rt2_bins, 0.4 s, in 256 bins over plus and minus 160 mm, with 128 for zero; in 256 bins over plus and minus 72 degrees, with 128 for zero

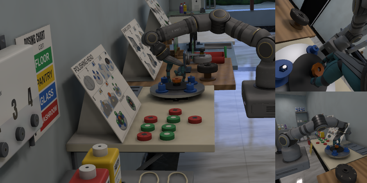R 457 -42 73, 0 0 -100, -99 -12 0, 30, tips 13 10 105, 12 69 106, 5 36 62. Base. Camera 309 1897 581, 16 -95 -27, -99 -15 -6

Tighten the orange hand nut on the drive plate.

0 128 128 128 129 129 207 160 128 128 128 128 128 128 128 128 128 128 128 128
